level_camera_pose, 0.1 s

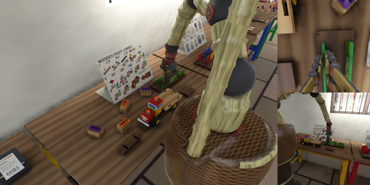R 229 817 1161, 0 100 0, -77 -1 64, 7. Base. Camera 871, 3 62 79, 100 -4 0
R557704540500600500423499564007 B500500500

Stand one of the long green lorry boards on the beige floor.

R557704540500600501423499564000
